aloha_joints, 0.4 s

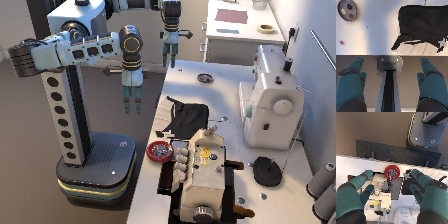R joints 22 104 -7 111 -72 99 100, 366 -434 256, 0 0 -100, -16 99 0, 79, tips 19 -46 130, 19 48 131, -19 48 131, -19 -48 131. L joints 95 10 -80 86 -86 101 -13, 442 -28 218, 0 0 -100, 0 -100 0, 112, tips 19 66 131, 19 -66 131, -19 -66 131, -19 66 131. Torso joints 624. Camera 571 -1220 839, -9 79 -61, 99 13 3
[1.659, 0.182, -1.405, 1.508, -1.498, 1.754, -0.232, 1.00, 0.019, 0.066, 0.131, 0.019, -0.066, 0.131, -0.019, -0.066, 0.131, -0.019, 0.066, 0.131, 0.382, 1.823, -0.131, 1.936, -1.256, 1.724, 1.739, 0.70, 0.019, -0.046, 0.130, 0.019, 0.048, 0.131, -0.019, 0.048, 0.131, -0.019, -0.048, 0.131, 0.624]

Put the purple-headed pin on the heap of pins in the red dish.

[1.635, 0.449, -1.384, 1.719, -1.481, 1.774, -0.287, 1.00, 0.019, 0.066, 0.131, 0.019, -0.066, 0.131, -0.019, -0.066, 0.131, -0.019, 0.066, 0.131, 0.452, 1.788, -0.287, 2.141, -1.300, 1.602, 1.572, 0.35, 0.019, -0.027, 0.111, 0.019, 0.027, 0.112, -0.019, 0.027, 0.112, -0.019, -0.027, 0.112, 0.625]
